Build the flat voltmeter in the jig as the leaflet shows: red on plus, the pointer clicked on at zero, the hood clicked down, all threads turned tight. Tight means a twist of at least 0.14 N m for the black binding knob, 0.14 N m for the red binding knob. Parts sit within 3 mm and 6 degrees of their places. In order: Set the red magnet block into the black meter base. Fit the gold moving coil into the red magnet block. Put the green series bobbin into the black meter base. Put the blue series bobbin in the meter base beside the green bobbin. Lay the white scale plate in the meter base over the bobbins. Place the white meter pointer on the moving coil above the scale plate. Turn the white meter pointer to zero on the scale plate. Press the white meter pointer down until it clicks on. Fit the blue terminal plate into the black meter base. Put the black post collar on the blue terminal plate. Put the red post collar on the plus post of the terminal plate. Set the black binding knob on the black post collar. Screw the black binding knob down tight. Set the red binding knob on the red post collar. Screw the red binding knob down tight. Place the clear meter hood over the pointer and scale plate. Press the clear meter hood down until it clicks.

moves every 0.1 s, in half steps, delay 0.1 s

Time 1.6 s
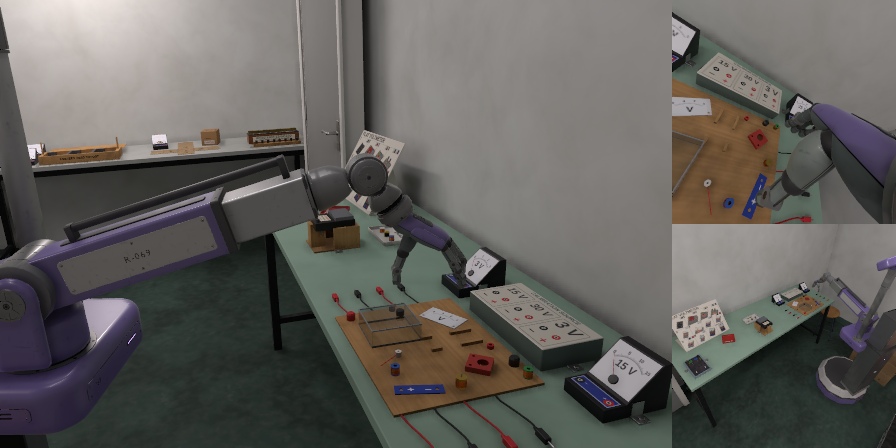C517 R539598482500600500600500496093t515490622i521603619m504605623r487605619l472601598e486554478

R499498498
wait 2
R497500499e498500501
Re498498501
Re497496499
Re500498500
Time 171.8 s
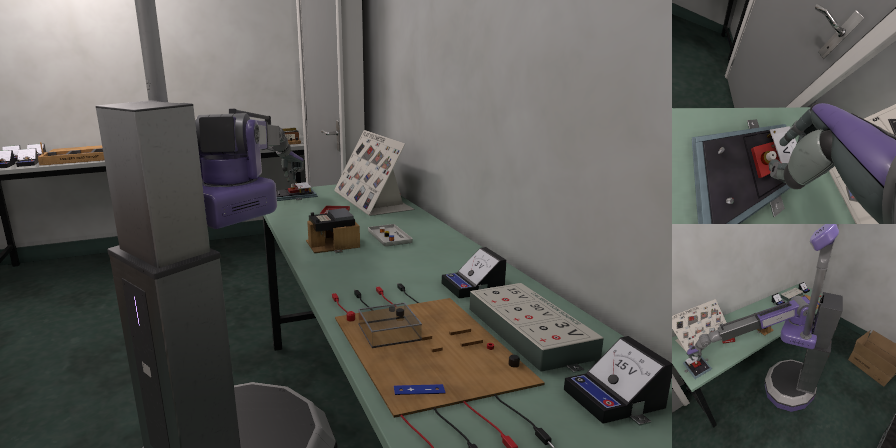C517 R452629832500600500556500583009t515527622i515568623m507536587r491531579l482533570e438575782

R501524497
R501518497
R499512498
R499508498
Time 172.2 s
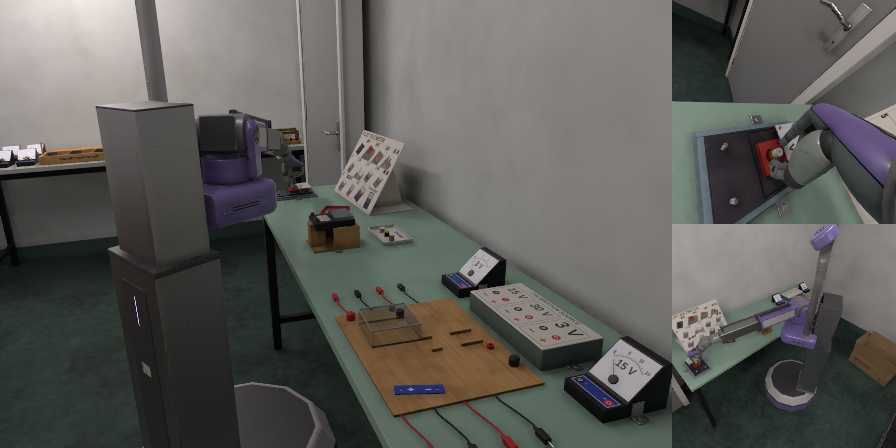C517 R452633832500600500556500583009t515527622i515568623m507536587r491531579l482533570e438578782

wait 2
Rt500502500i500501500
Rt500506500i500498500
hold
Rt500505500
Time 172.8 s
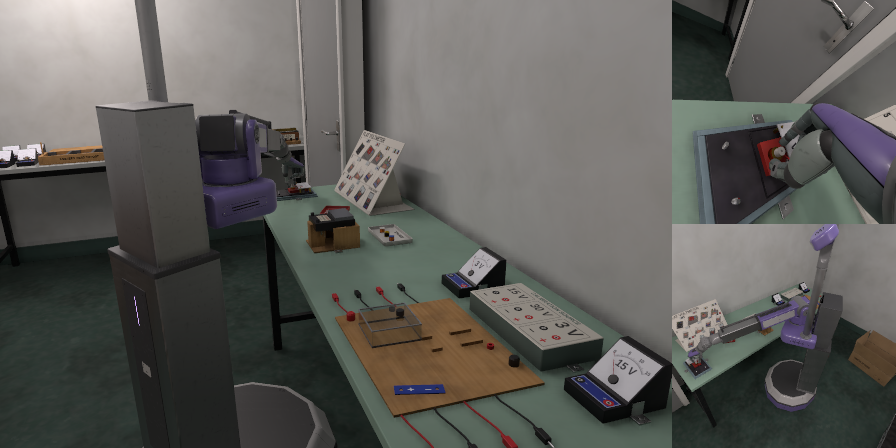C517 R452634832500600500556500583006t515531622i515567623m507536587r491531579l482533570e438579782

Rt500505500i501496500
Ri501496500
Rt500504500i501496500
Rt499504500i500495499
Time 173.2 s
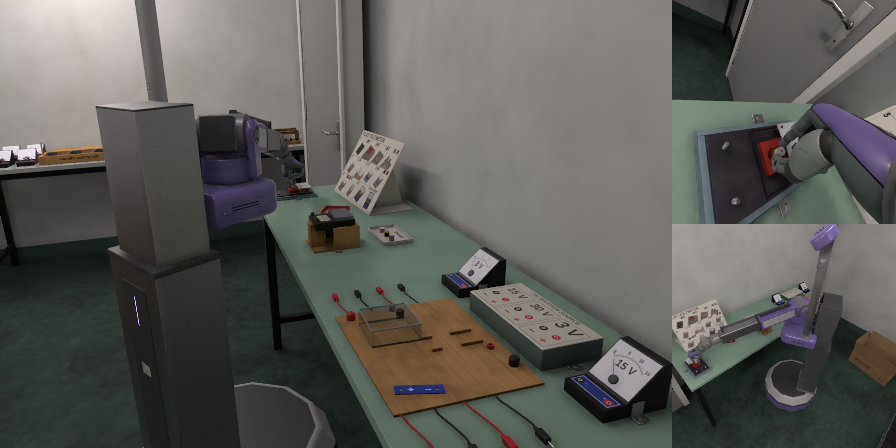C517 R452634832500600500556500583000t515536622i516563622m507536587r491531579l482533570e438579782

Rt500504500i499500500
Rt500502499i500498500r500500499
Rt501506497i501493499m500499497r500499496l501499498
Ri501492498m500498496l502499496
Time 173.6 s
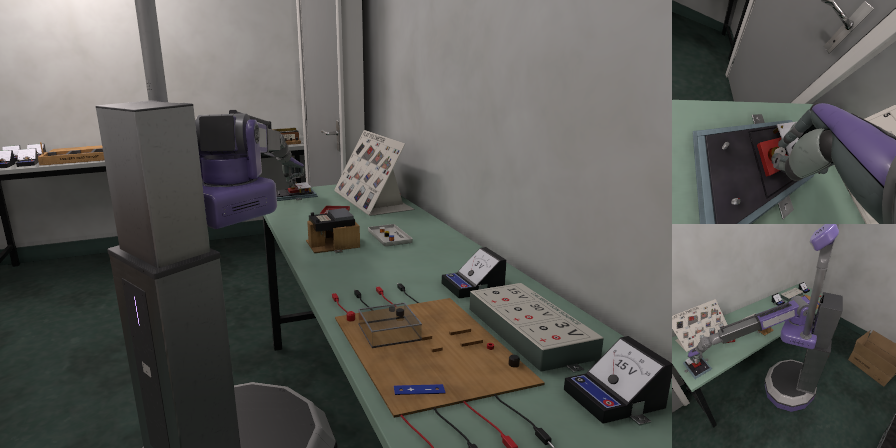C517 R452634832500600500556500583000t515538622i516562622m507536587r491531578l482533570e438579782

R501498497500498500500t501507497i501492498m500498496r500499496
R501496497500484500500m500498496r500499496l502499496
R501496497500472500500m500498496r500499496l501499496
R501496497502464499500m500498496r500499496l501499496
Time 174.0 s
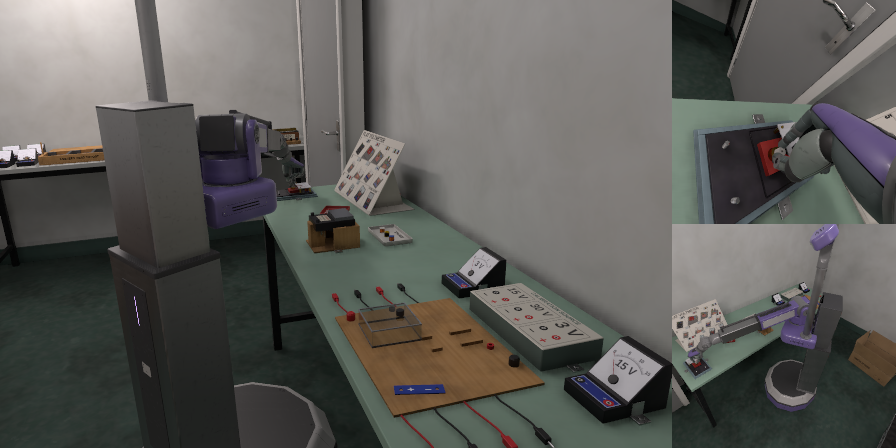C517 R452634832500600500550500587000t515538622i516561622m507534582r491530574l483531565e440579781

R501498497502462499500m500499496r500499496
R501498497500462500500t500507498i501493499m500499496r500499496l500500498
R503498497500464500500
R503496497500464500500m500500497r500500497
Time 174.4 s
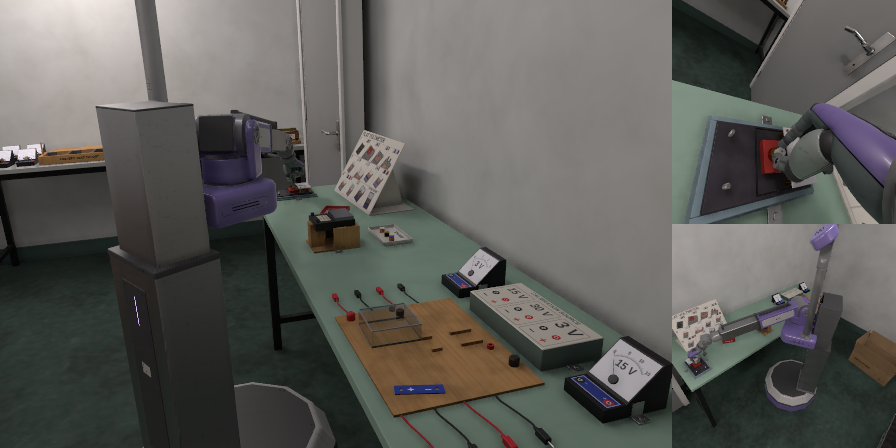C517 R452634832501600500525500597000t515538622i516561622m507533578r492529570l483530561e446579780

R501496497501462502500
R502498499501462502500m500500497r500500497
R501498497500462500500
R501498497500462500500
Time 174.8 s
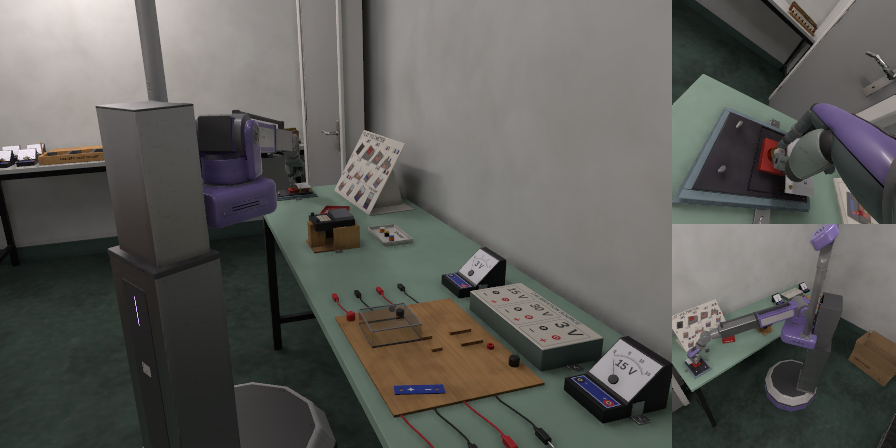C517 R453634832500600500499500600000t515538622i516560622m507533575r492529568l483530560e453579780

R504496498500462500500
R504498498500464500500
R501498497500464500500
R501498497501464502500
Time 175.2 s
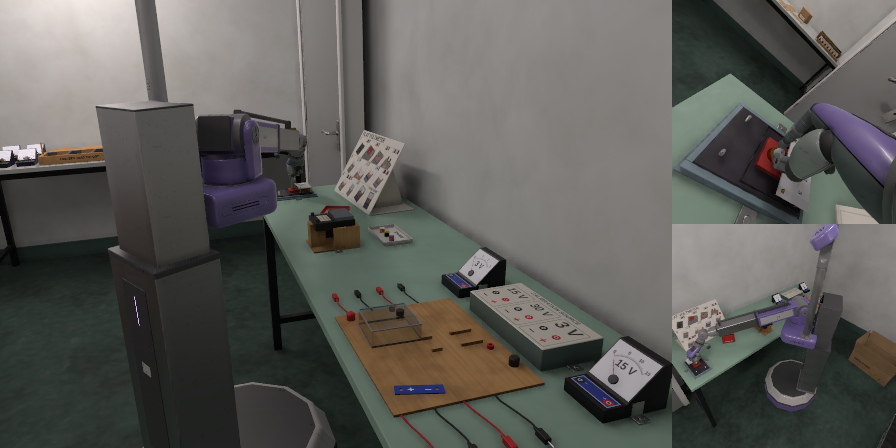C517 R453634832501600500472500596000t515538622i516560622m507533574r492529568l483530560e459579782

R502496499501462502500
R502496499500462500500
R502498499500466500500
R501498497500478500500
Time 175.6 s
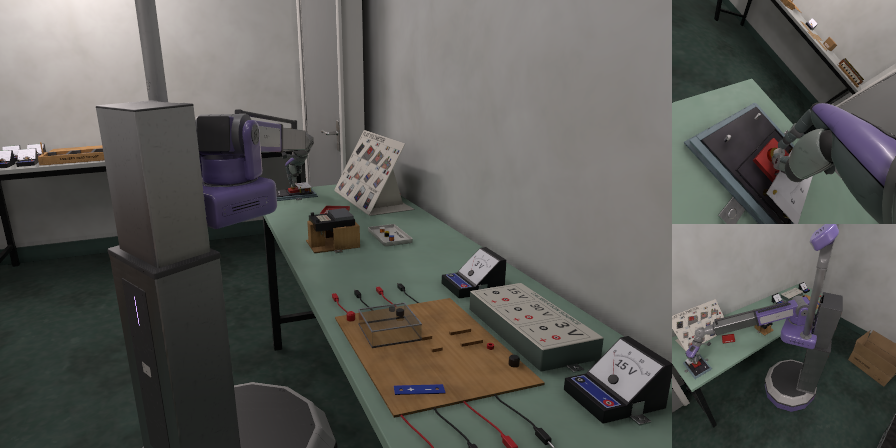C517 R453634832500600501448500585000t515537622i516560622m507533574r492529568l483530560e465579787

hold
hold
R501498497498514501500
R501496497500524500500
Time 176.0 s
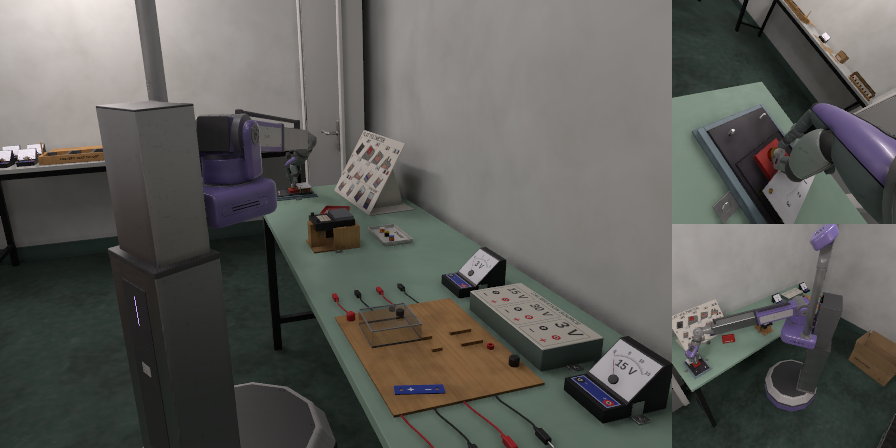C517 R453634832500600500443500582000t515537622i516560622m507533574r492529568l483530560e465579787

R499496498500520500500
Rt501506498i501496499
Rt500502500i500499500r500500499
R501498497t500499500i500501500r500500501l500500501
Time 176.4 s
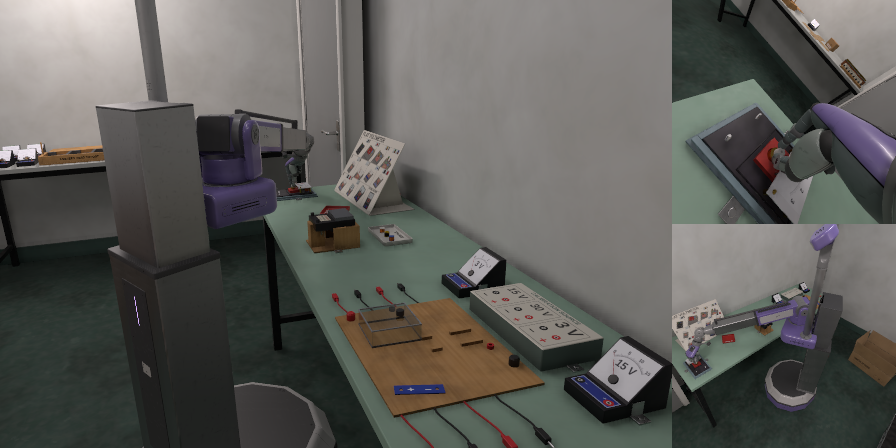C517 R453634832500600500452500588000t515537622i516560622m507533574r492529568l483530560e464579786

Rr499500500l500500499
Rt500499499i500501500r500500499l501500500
Rt500499500r500500499l501500500
Rt500497500i499503500
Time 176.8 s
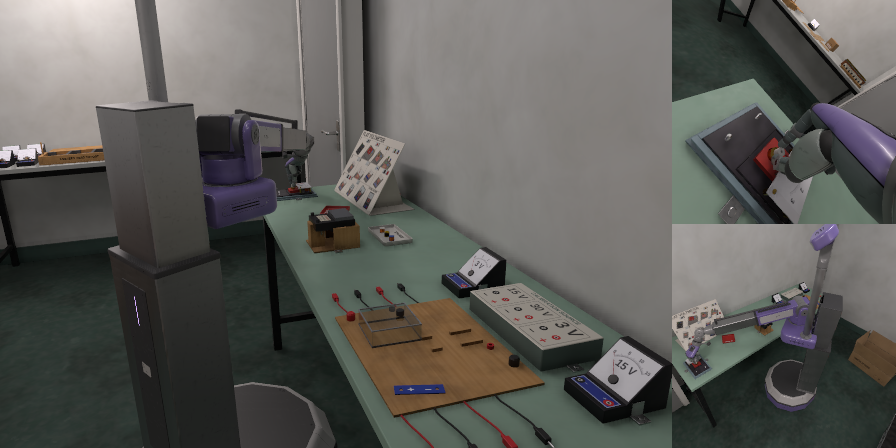C517 R453634832500600500452500588000t515536622i516562622m507533574r492529568l483530560e464579785

Rt500493500i499507501m500501504r500501503l500500502
Rt500492500m500501503r500502505l500500505
Ri499503500m500501503r500502505l499501508
Rm500501503r500502504
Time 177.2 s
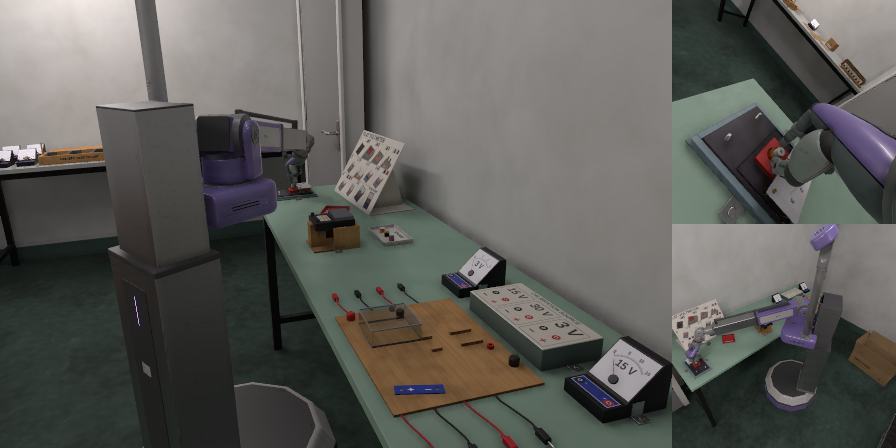C517 R453634832500600500452500588007t515529622i515568623m507534577r492530572l483530563e464579785

Rt500499500m500501503r500501503l500501504
R499496498m500501503r499500502l500501502
R499492498m500501503r499500502l500501502
R501486497m500501503r500500502l500501502
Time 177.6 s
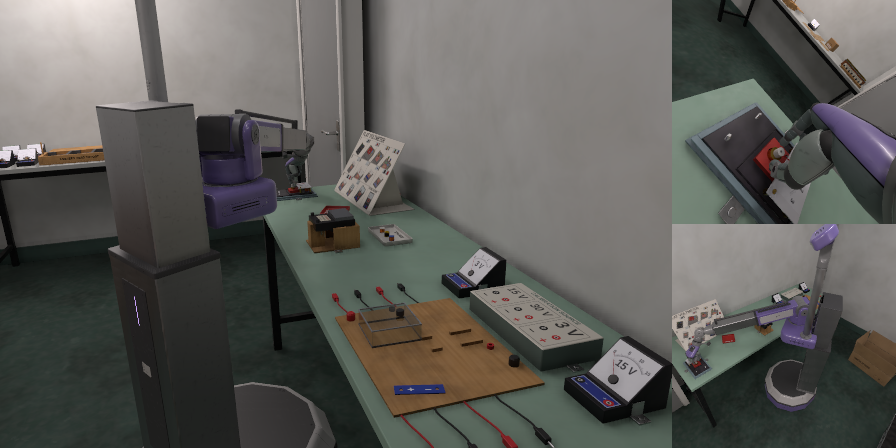C517 R453634832500600500452500588009t515527622i515568623m507535581r491531577l482532568e464579786

R501472497m500501503l500501502
R501460497m500501503
R499460498
R499468498m500500502
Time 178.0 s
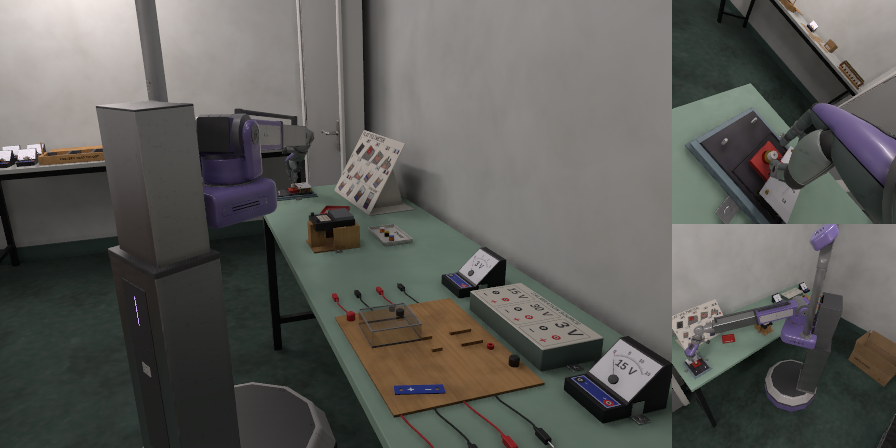C517 R453628832500600500452500588010t515527622i515568623m507536585r492531578l482532570e464573785

R499480498
Rm500500502
hold
hold
R501498497500510500500
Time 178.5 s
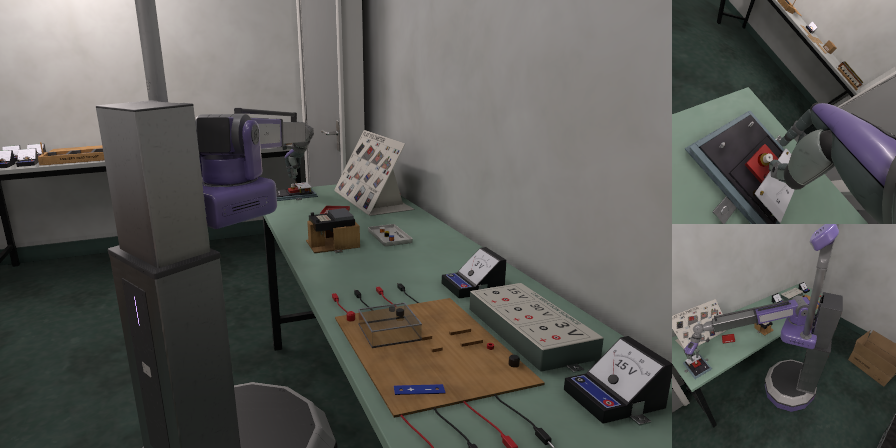C517 R453625833500600500452500588010t515527622i515568623m507536587r492531578l481532570e463572785

R500498496500520500500
R498498496500536500500
R498498496500550500500
R497498499502558499500
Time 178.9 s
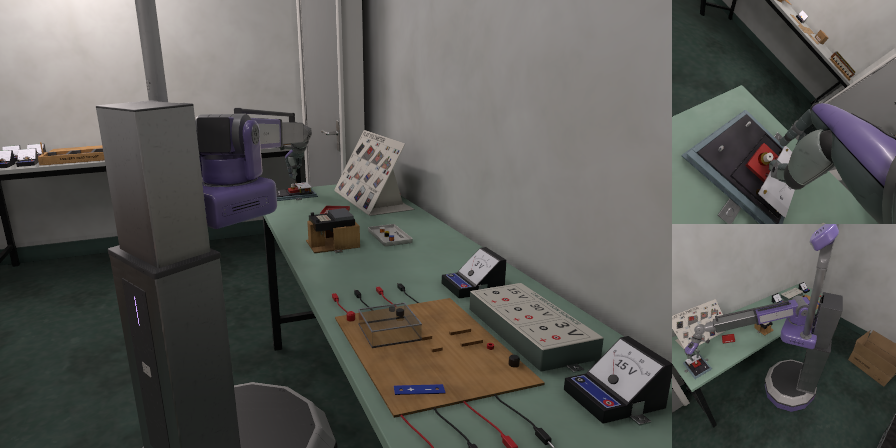C517 R453626832500600499469500595010t515527622i515568623m507536587r492531578l481532570e458572782

R499498498502562499500
R499498498502560499500
R498498496502556499500
R499498498500544500500
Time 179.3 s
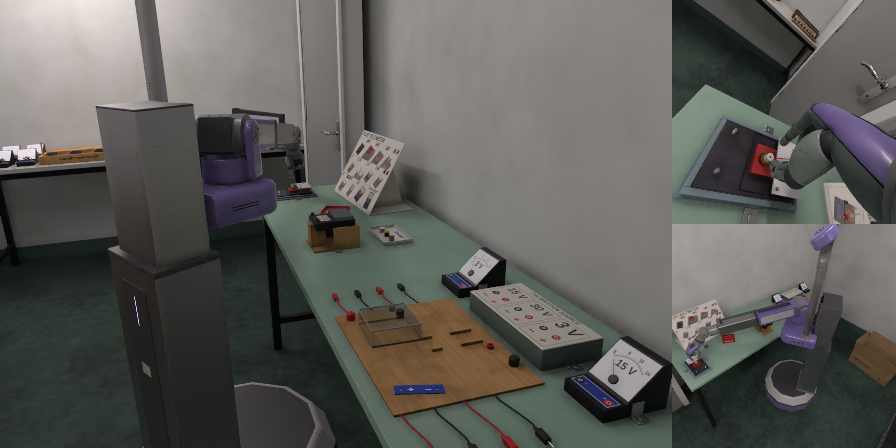C517 R453626832500600500511500599010t515527622i515568623m507536587r492531578l481532570e448572779

R499498498499530498500
R499498498499516498500
hold
hold
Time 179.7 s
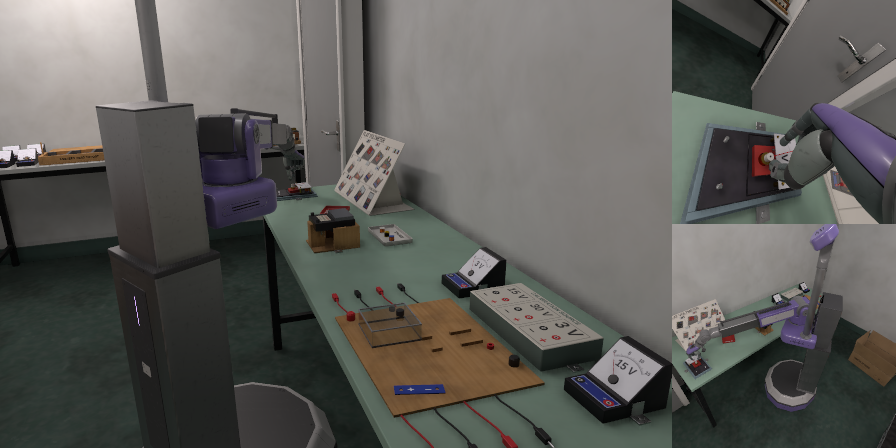C517 R453626832500600500530500595010t515527622i515568623m507536587r492531578l481532570e444572780

hold
R501504497500504500500
R501512497500508500500
R501520497500512500500
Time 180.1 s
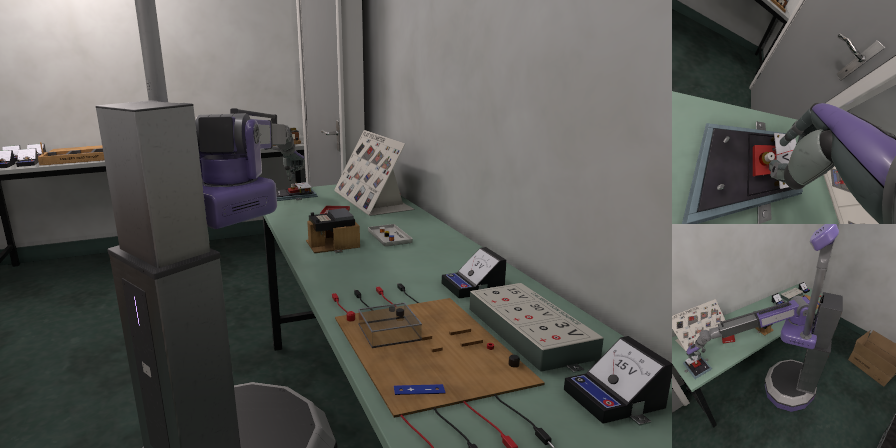C517 R453627832500600500533500595010t515527622i515568623m507536587r492531578l481532570e444573780

R501526497500514500500
R501526497
R499520498500504500500
R499514498
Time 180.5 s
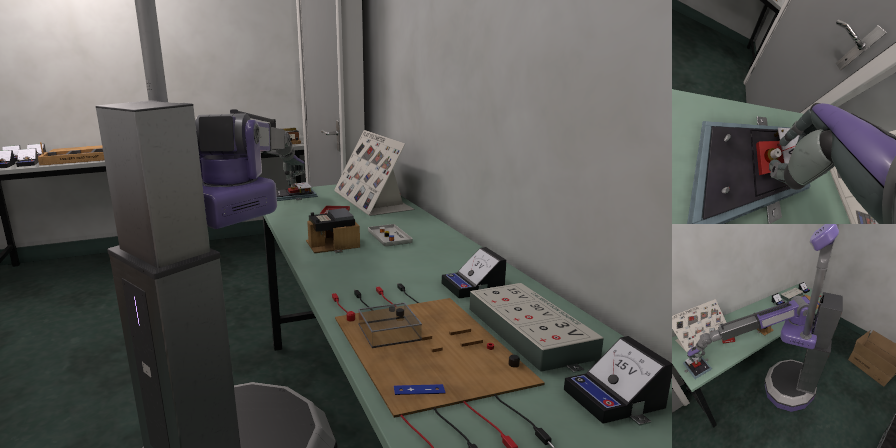C517 R453633832500600500539500592010t515527622i515568623m507536587r492531578l481532570e442578780

R501508497
R501504497
hold
Rt500502500i500501500
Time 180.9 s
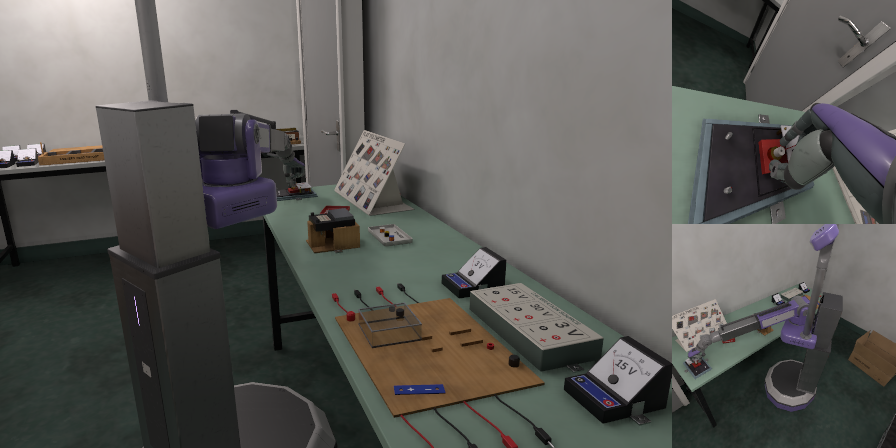C517 R453634832500600500539500592010t515527622i515568623m507536587r492531578l481532570e442579781

Rt500506500i500498500
hold
Rt500505500
Rt500505500i500496500
Rt500504500
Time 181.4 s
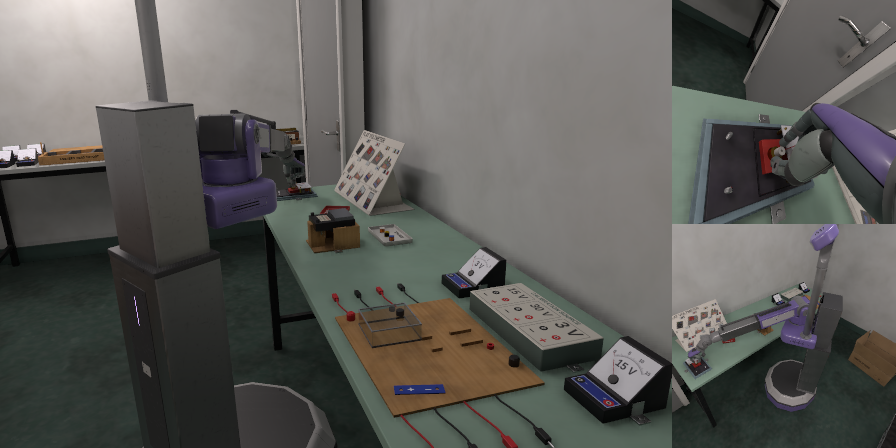C517 R453634832500600500539500592003t515533622i515566623m507536587r492531578l481532570e442579781

Rt500504500i500496500
Rt500504500i501495499
Rt500504500
Rt500502499i500499500
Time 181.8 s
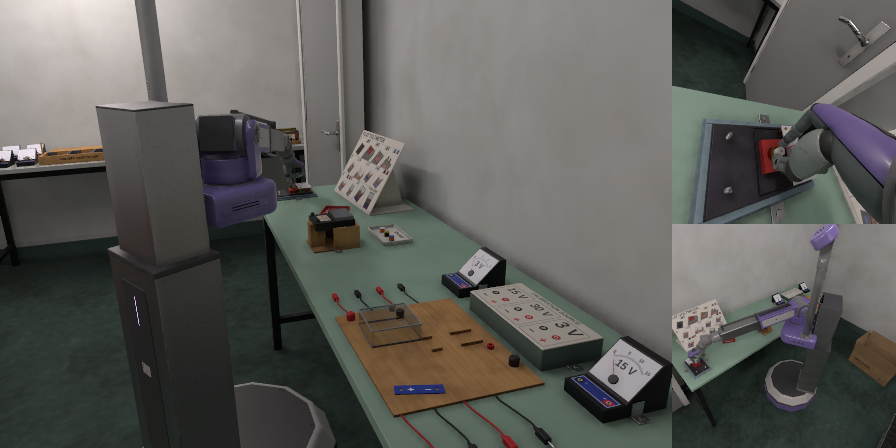C517 R453634832500600500539500592000t515537623i516562622m507536587r492531578l481532570e442579781

Rt501506497i501495499m500499497r500499497l501500499
Rt501507497i501493499m500498496r500499496l502499496
Rm500498496r500499496
R501496497502488499500t501505498m500498496r500499496l501499496
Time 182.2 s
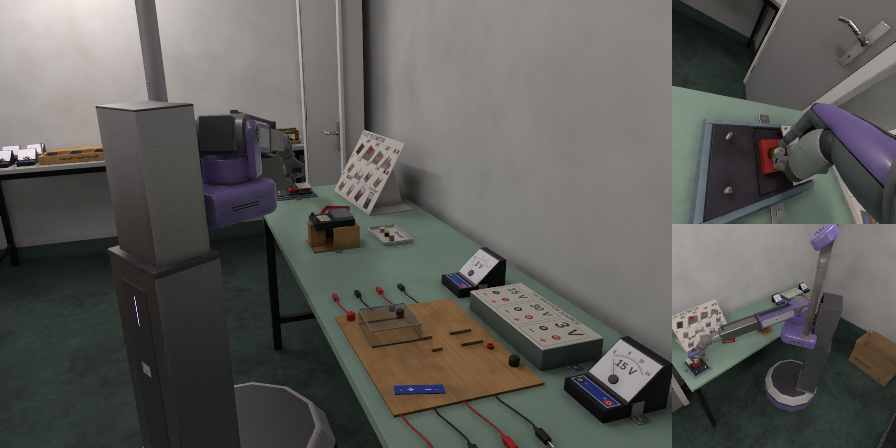C517 R453634832500600500539500592000t515538622i516562622m507535585r492531575l482532567e442579781

R501496497502478499500t501506498m500498496r500499496l501499496
R501496497500472500500m500498496r500499496l501499496
R501498497500470500500m500499496r500499496l501500497
R501498497501470502500i500495499m500499496r500499496
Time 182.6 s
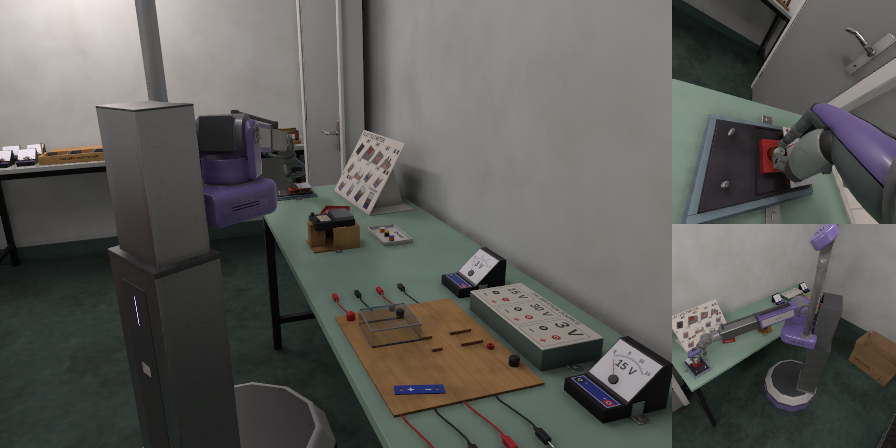C517 R453634832500600500525500597000t515538622i516561622m507533581r492529571l483530562e447579780

R501498497501472502500
R501496497500482500500m500499496r500500497l500500499
hold
hold
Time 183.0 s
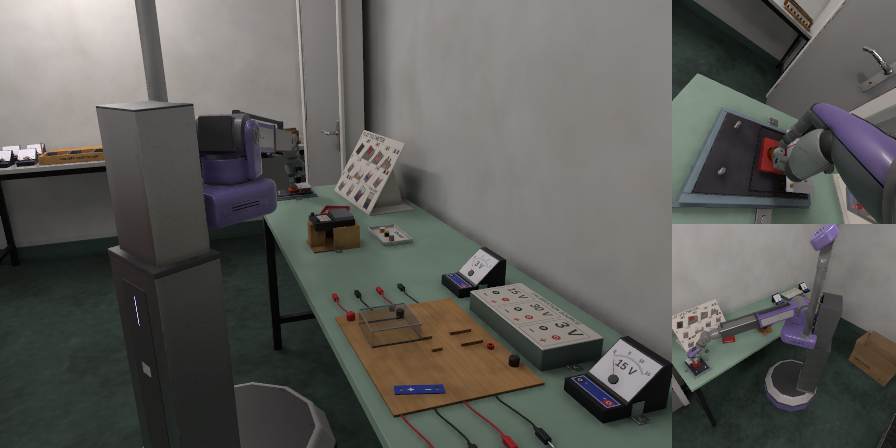C517 R453634832500600500508500600000t515538622i516561622m507533576r492529568l483531560e450579780

hold
Rt500503499i500497500
Rt500499500i500499500m500500501r500500501
Ri500501500r500500501
Rt500499500r500500501
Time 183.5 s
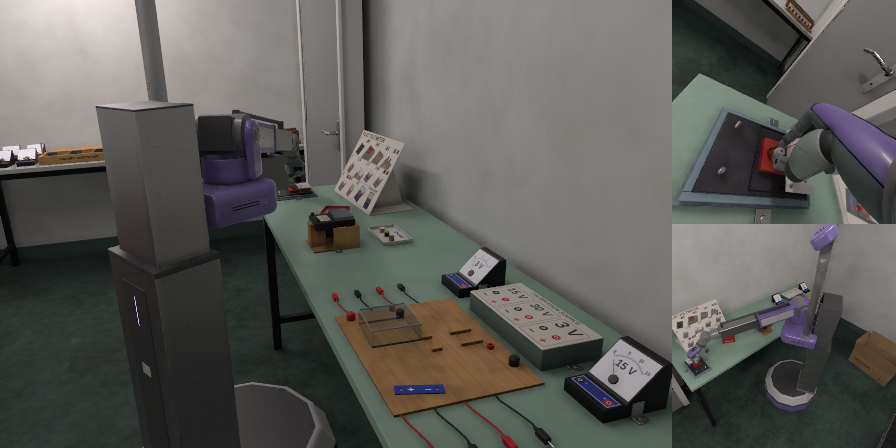C517 R453634832500600500508500600000t515536622i516562622m507532576r492529569l483531560e450579780

Rt500499500i500501500r500500499
Rt500499500i500501500r500500499
Rt500495500i499505501r499500500
Rt500492500i499507501m500501503r500500503l500501505
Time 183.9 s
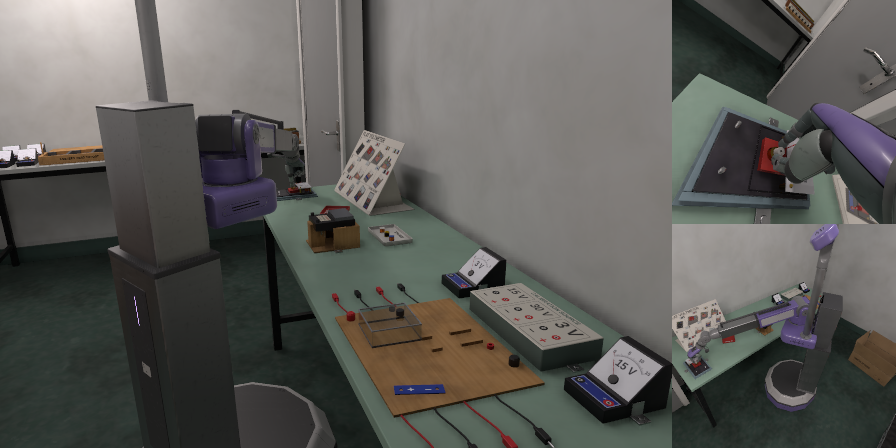C517 R453634832500600500508500600000t515535622i516564622m507532576r492529569l483531560e450579780

Ri499505501m500502505r499502505l500501506
Ri500501500m500502506r500502505l500500504
Rm500503505r499502504l500500502
Rm500501503r500501503l500500502
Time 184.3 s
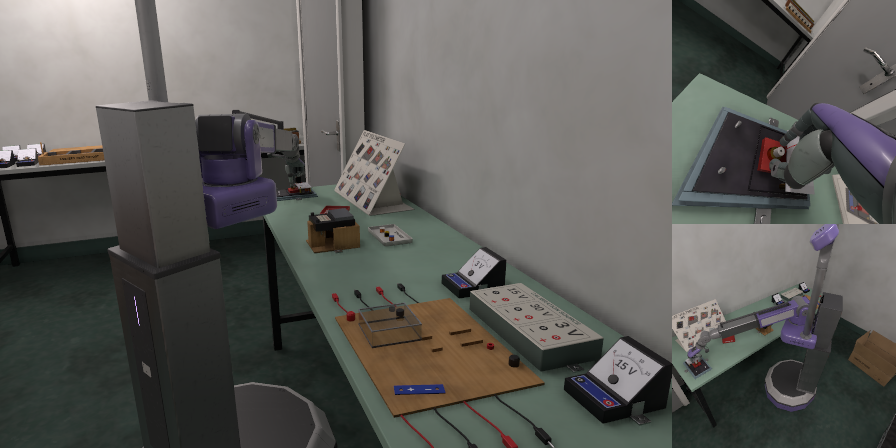C517 R453634832500600500508500600008t515528622i515568623m507535582r492531575l483531565e450579780

R501496497m500501503l500501502
R501492497r500500502l500501505
R501480497m500501503
R499466498r500500501
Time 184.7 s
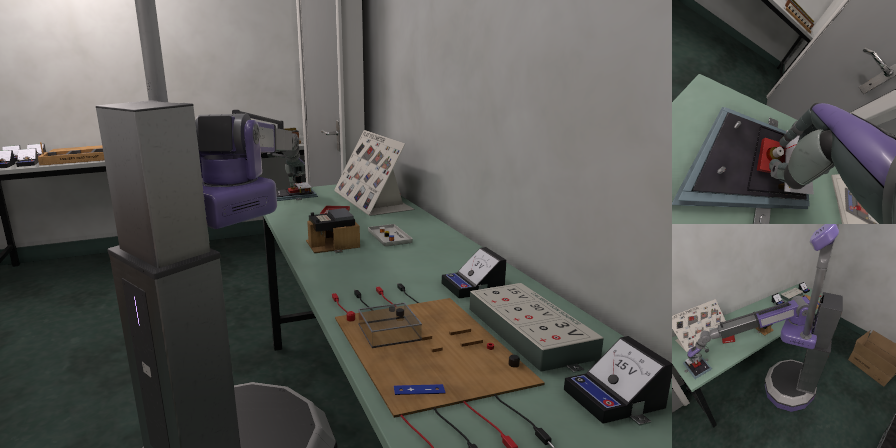C517 R453633832500600500508500600009t515528622i515567623m507536585r491531578l482532569e450578779

R499458498
R499462498
R501474497
R501486497
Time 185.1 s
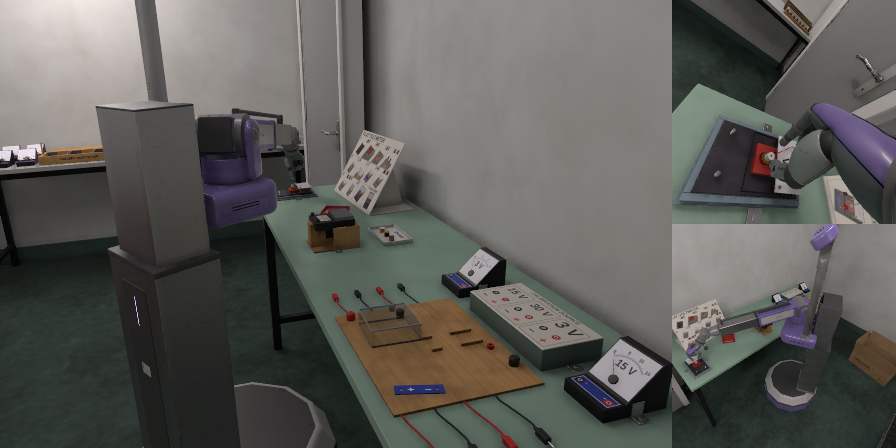C517 R453626832500600500509500600009t515528622i515567623m507536587r491531578l482532570e450572779

hold
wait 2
Rt504501500i500505500m500500501
Rt528514498i500523499m499506514r499502504l500501502
Rt546533486i503551488m497547536r496523531l496508515
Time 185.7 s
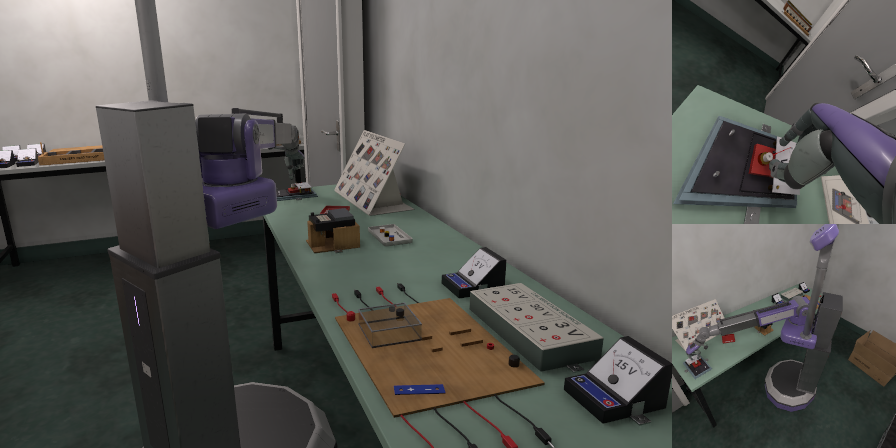C517 R453625832500600500508500600010t518528622i515570623m507536588r491532578l482532570e450571779

Rt546550470i508560475m496591524r491570538l487535532
Rt521557459i508545475m499596499r493593517l478573519
Rt494549461i508521483m501564481r495585485l482578495
Rt487528478m502530480l489553480
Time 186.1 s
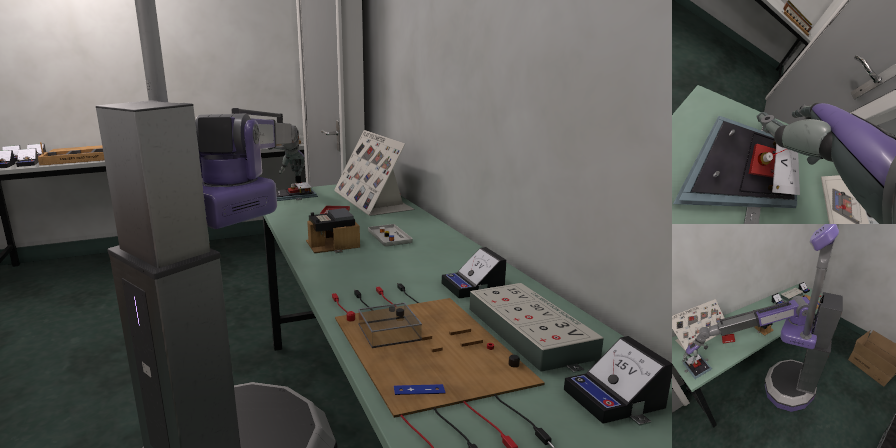C517 R453625832500600500508500600032t570585588i522633600m503630614r483610615l466584602e450571779

Rt492509493i502498502m501510491r500518485l498520485
Rt497493506i495478517m500486510r500497502l500503496
Rt494478513i492446526m499439522r502460521l501485512
Rt483465512i493427519m500407503r505415511l509447518
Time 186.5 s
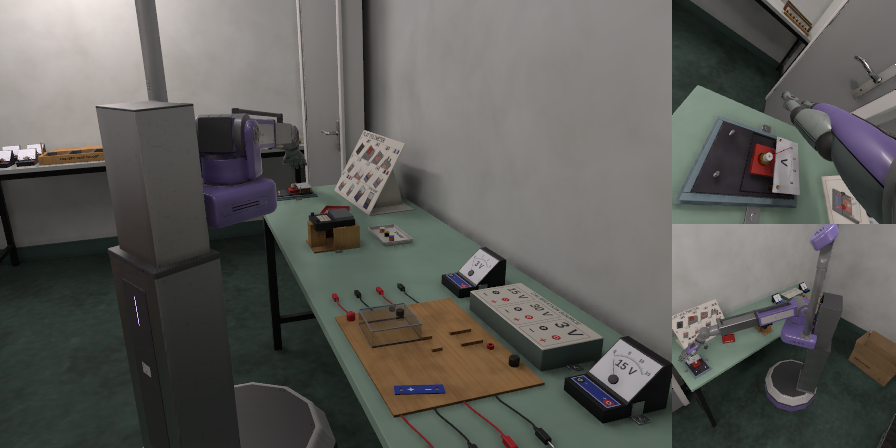C517 R453625832500600500508500600016t557599579i522623608m504637609r483635600l460618584e450571779

Rt471456502i498436505m502414477r507407482l516424498
Rt473464495i500464497r507434462l516433477
Rt481477494l516465470
Rt492490496m501494492l508490483
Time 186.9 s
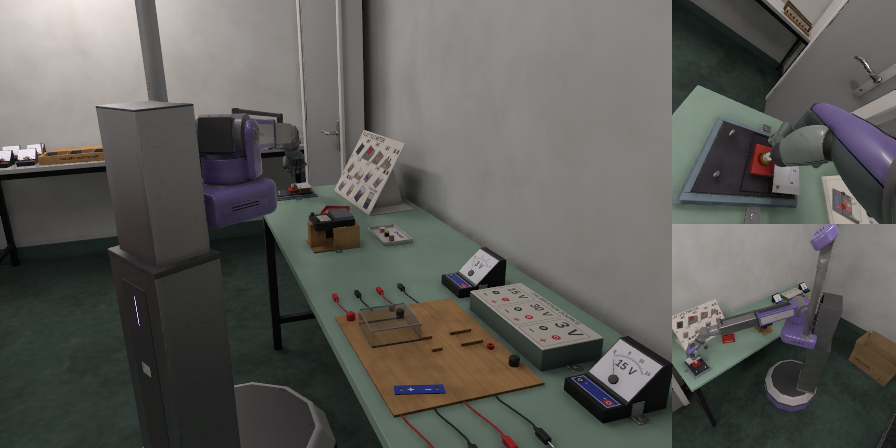C517 R453625832500600500508500600000t529552585i517552620m506541596r490535587l477538583e450571779

Rt494496497i500497499m500496493r501498495l502497493
R502504499m500498494r500499498
R502514499t499499498m500499496
R504526500t499500498i500499500
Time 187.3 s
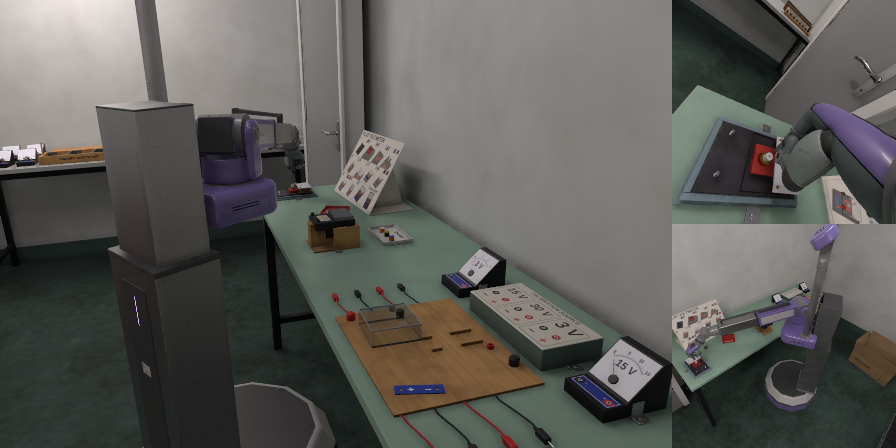C517 R453626832500600500508500600000t522545581i518550619m506537588r491531579l480532572e450573780

R502532499t499500499
R502530499
R501520497
R501512497
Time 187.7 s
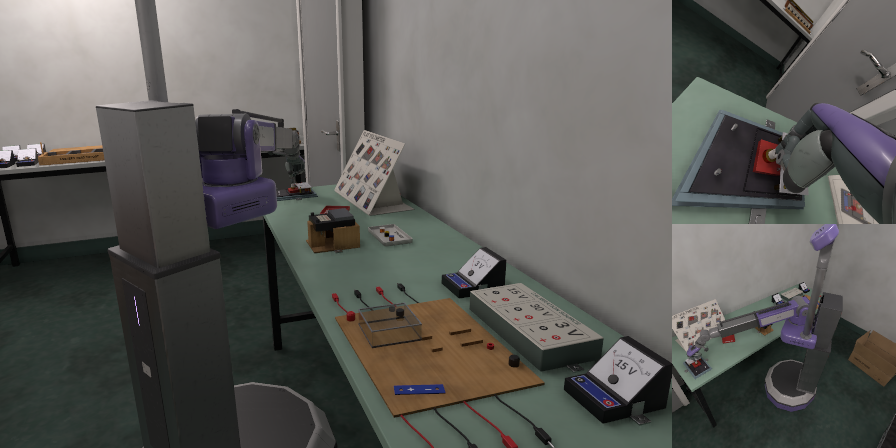C517 R453633833500600500508500600000t522545580i518550619m506537588r491531578l480532571e451578780

R501512497
R501516497
R502520495
R502522495
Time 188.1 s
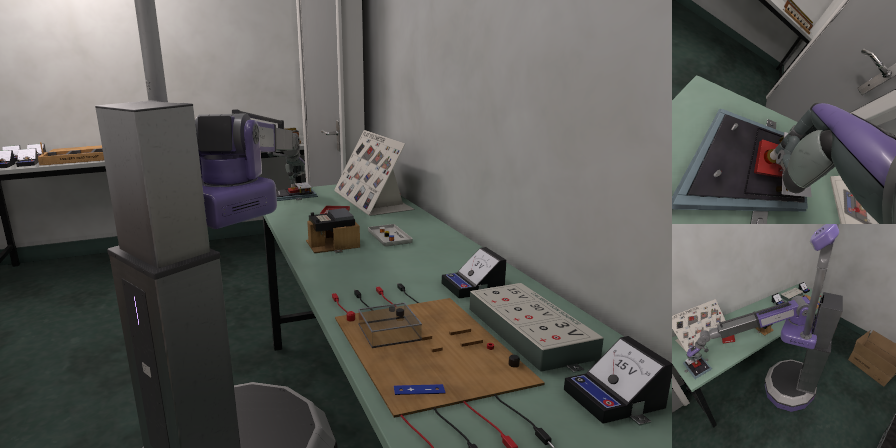C517 R453633833500600501509499600000t522545580i518549619m506537588r491531578l480532571e451579780

R502524495
Ri500501500
Ri500502501
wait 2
R501526493i499503501
R501530493
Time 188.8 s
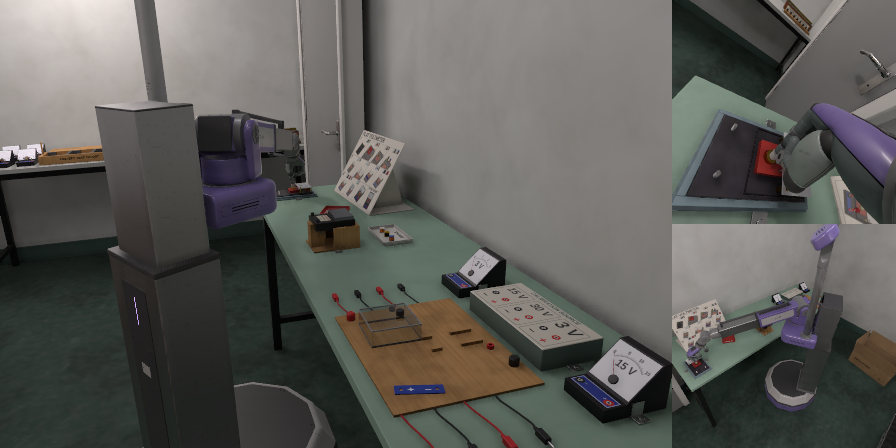C517 R453633833500600502509498600000t522545580i518548619m506537588r491531578l480532571e451579780

R504532494
R504536494
R504538494i499504501
R503540492
Ri499505502
Ri499506502
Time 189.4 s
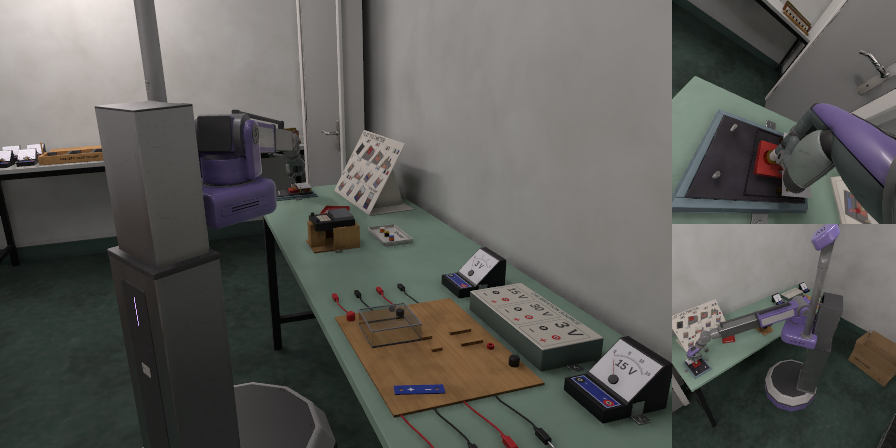C517 R454633833500600502509498600000t522545580i518548619m506537588r491531578l480532571e451579780

hold
Ri499507502
hold
R503542492i499508502
hold
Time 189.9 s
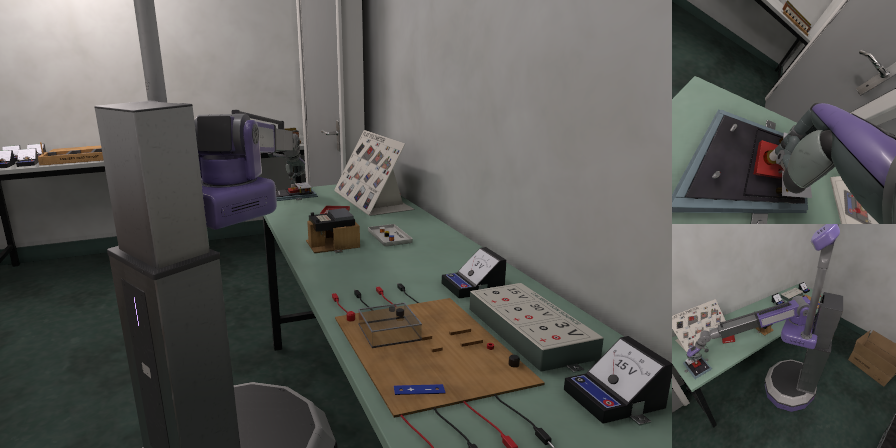C517 R454633833500600502509498600000t522545580i518547618m506537588r491531578l480532571e451579780

R503544492i498509503
hold
R502544490i497513504
Ri498510503
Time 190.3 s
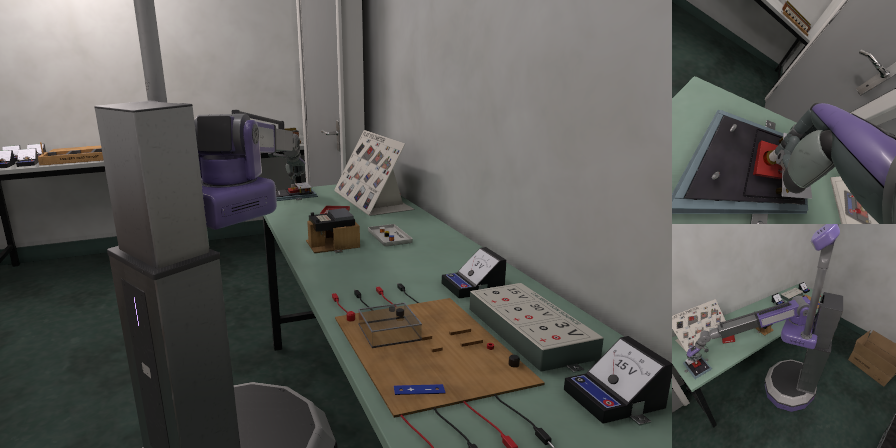C517 R454633834500600502509498600000t522545580i518547618m506537588r491531578l480532571e451579781

R503546492
hold
Ri498511503
Ri498512503
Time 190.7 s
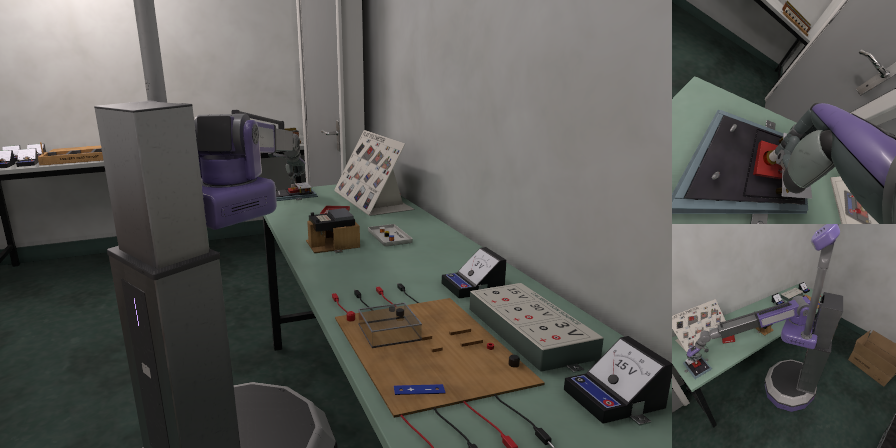C517 R454633834500600503509497600000t522545580i518547618m506537588r491531578l480532571e451580781

R502546490i497514504
R502546490i498511503
Ri498510504
hold
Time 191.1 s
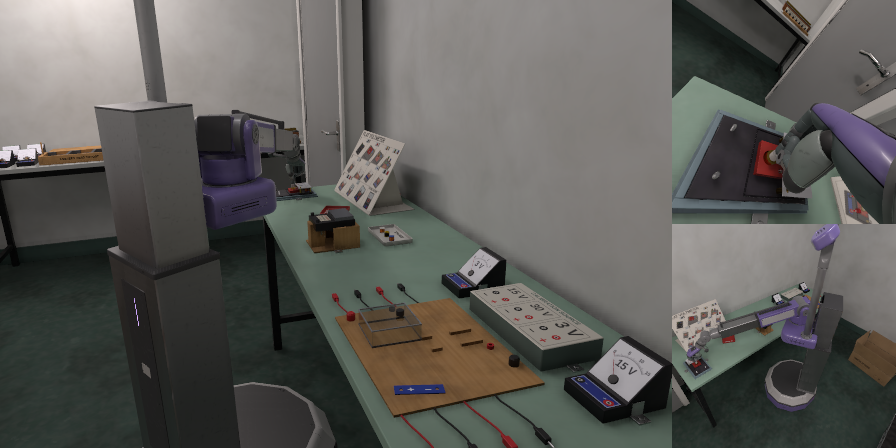C517 R454633834500600503509497600000t522545580i518548617m506537588r491531578l480532571e451580781

Ri498509504
R501502502500500500500
Ri498508503
Ri499505501
